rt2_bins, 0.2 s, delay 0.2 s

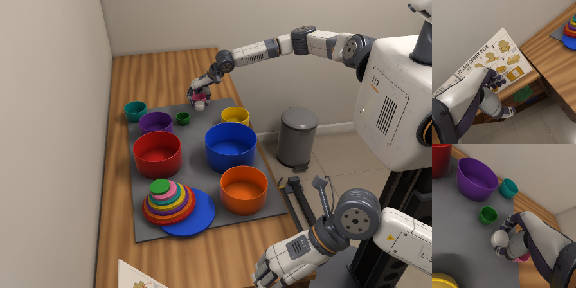R 533 -606 81, 1 -1 -100, 96 -29 2, 39, tips 15 20 124, 24 74 126, 6 75 125, -10 40 59, -21 39 54. L 500 340 273, 0 0 -100, -100 0 0, 62, tips 15 -8 124, 21 -85 126, 4 -85 125, -12 -87 121, -27 -88 109. Base. Camera 689 682 935, -13 -75 -64, -98 18 -1

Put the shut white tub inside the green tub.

0 128 128 128 128 128 128 189 128 128 128 128 128 128 128 128 128 127 129 128 128 128 128 128 128 128 128 128 128 90 128 128 128 128 128 128 128 128 128 128 128 128 128 128 128 128 128 128
